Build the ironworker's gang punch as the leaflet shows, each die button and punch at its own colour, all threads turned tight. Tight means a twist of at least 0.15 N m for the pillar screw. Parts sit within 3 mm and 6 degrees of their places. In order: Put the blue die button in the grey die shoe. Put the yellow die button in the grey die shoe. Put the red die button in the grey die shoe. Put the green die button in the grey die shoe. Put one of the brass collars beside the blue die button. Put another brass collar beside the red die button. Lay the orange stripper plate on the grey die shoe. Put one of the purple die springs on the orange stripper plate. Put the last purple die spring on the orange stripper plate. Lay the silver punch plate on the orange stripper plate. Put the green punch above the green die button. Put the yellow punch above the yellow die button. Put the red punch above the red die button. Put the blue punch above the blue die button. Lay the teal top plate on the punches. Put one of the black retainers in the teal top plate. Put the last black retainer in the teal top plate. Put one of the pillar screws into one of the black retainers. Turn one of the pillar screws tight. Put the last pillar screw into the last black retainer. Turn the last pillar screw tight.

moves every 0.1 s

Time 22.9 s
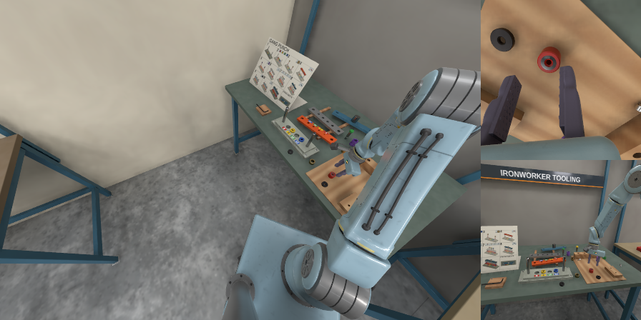C557 R607661344474597505520500598041e586545308

hold
hold
hold
R500506500
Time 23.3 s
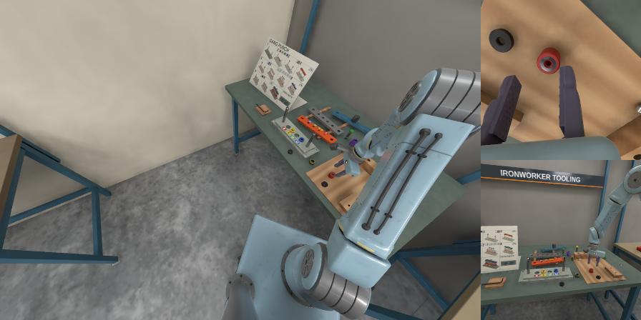C557 R607661344474597505520500598041e586545308

R500512499
R501518499
R501520499
R500517498
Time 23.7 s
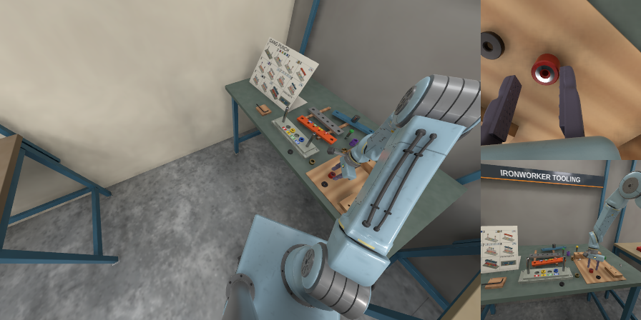C557 R607668344474597505520500598041e589550311

R499511498
R500506498
hold
R500500500
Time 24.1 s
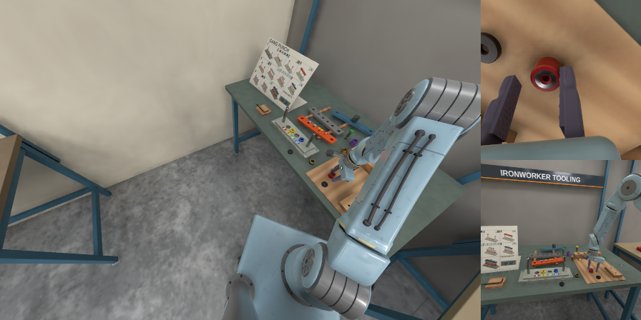C557 R607671343474597505520500598041e591552312

R499499500500501500460
hold
R500500500
hold
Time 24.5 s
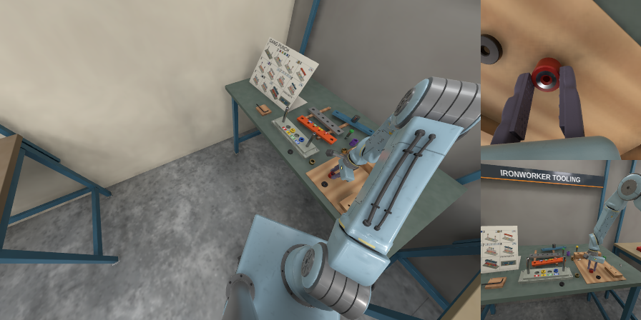C557 R607671343474597506521500598027e591551312

hold
hold
hold
hold
R500495500
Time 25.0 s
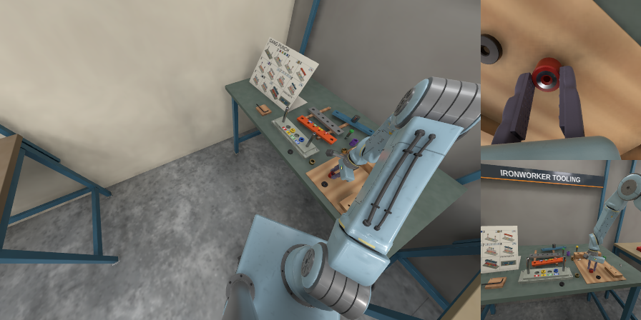C557 R607671343474597506521500598026e590551311

R500487500
R500473500
R500460500
R499452501
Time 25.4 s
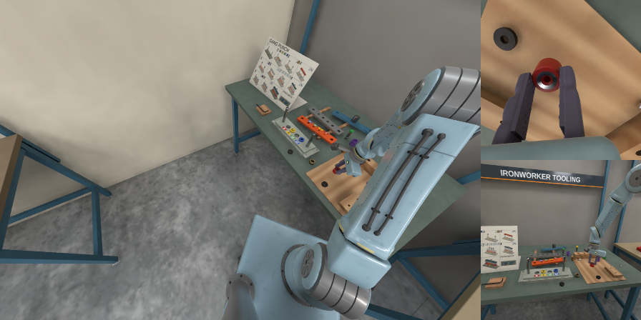C557 R607660343475597506521500598026e586544307

R498450504500501500500
R493453514500504500500
R487460526500508500500
R481474538500512500500
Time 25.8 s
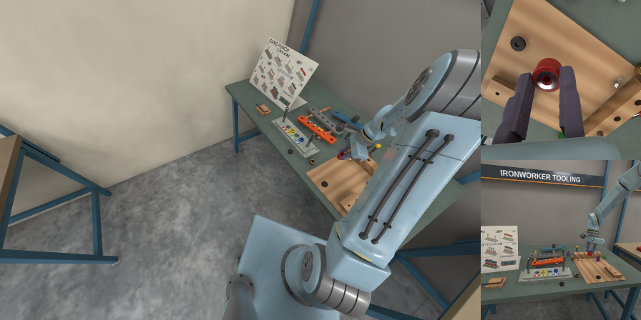C557 R603638351476597508529500596026e576535301

R478488544500514500500
R476494548500516500500
R475496548500516500500
R475496549500516500500
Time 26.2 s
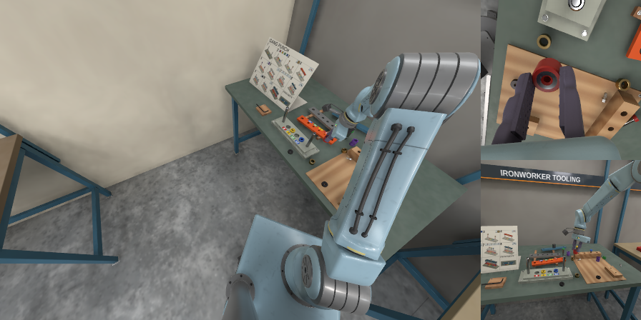C557 R592635372478597513552500586026e567539308

R475497549500516501500
R476497548501516500500
R476496548501516500500
R476496548501516500500
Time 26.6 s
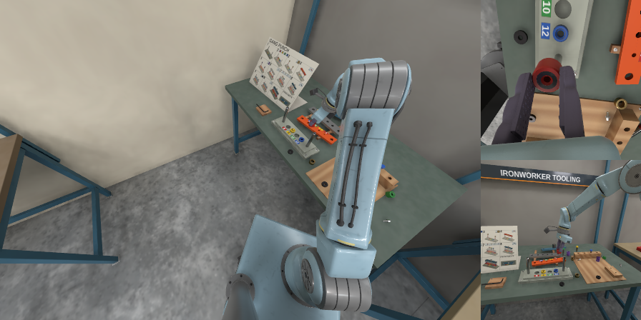C557 R581633393481597518571501571026e558547318

R476498548501516500500
R476503548501515500500
R478511545500514500500
R483526536500512500500
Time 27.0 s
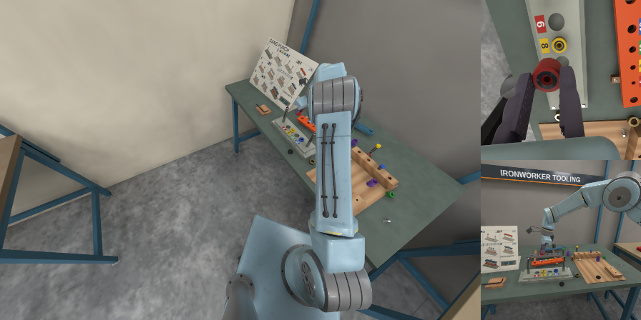C557 R571636413486597521585501553026e550560329

R488540526501509500500
R495546513501505500500
R500545504
R502533500
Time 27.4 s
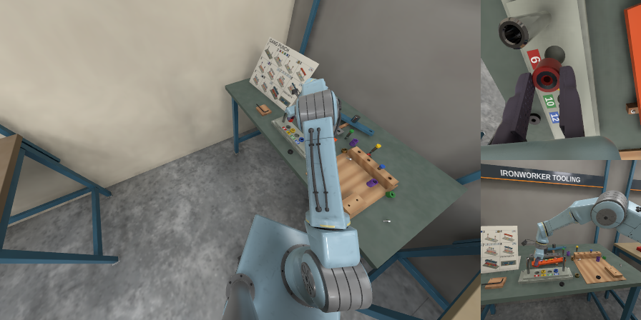C557 R568653419487597523588500547026e548574336

R502522499
R500510499
hold
hold
hold
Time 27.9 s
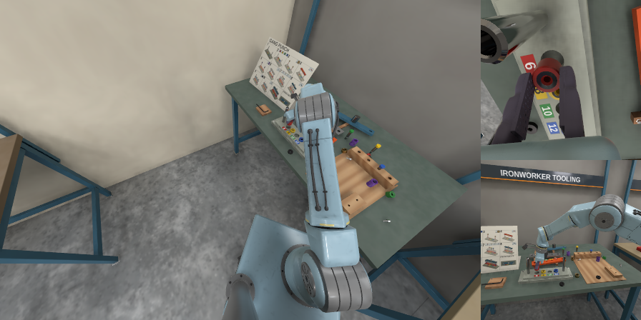C557 R568659418487597523588500547026e549577337

R501506500499500500500
R500513500
R500515500499500500500
R500513500
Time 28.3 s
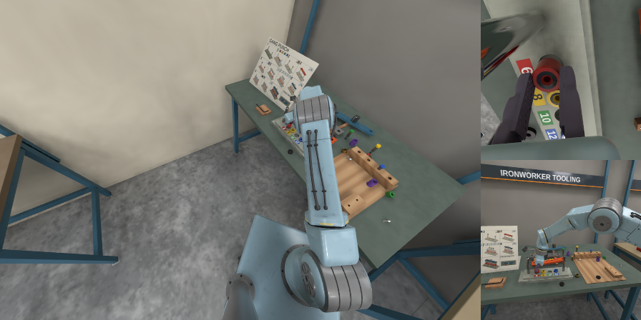C557 R568664418487597521588501547026e549580338

R500511500
R500510500
R500506499
hold
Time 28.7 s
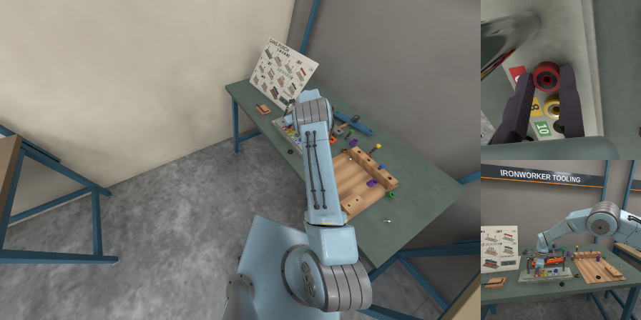C557 R568668418487597522588501547026e549582339

hold
R500500500500500500510
hold
hold
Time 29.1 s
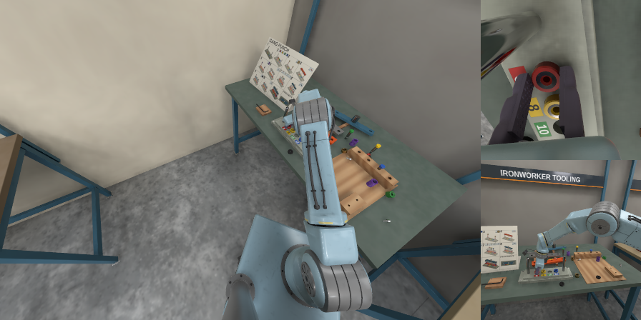C557 R568668419487597522588501547032e549582339

hold
R500499500
R501493500
R502485501500500500505
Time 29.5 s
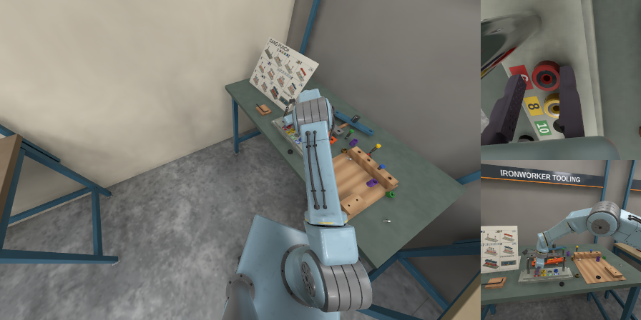C557 R569667418487597522588501547036e549581339

R501471501
R500459500
R500451499
R502449498
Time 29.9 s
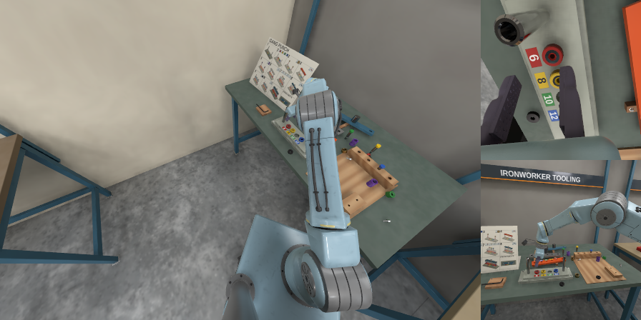C557 R569650419487597522588501547041e549573336

R509452492
R517456484501500501500
R527473473502500501500
R534492466503500501500
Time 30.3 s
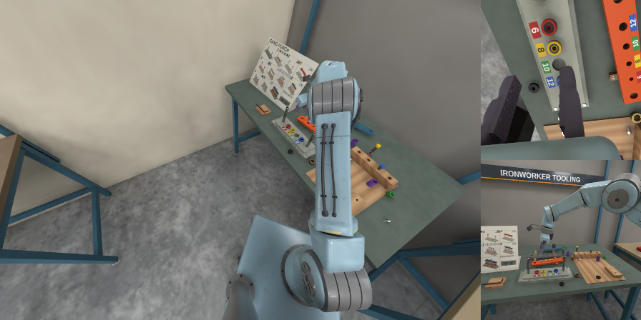C557 R574633413487596523588501547041e552560328

R536504464503500502500
R537508463503500502500
R537510463503500502500
R537510463504500502500
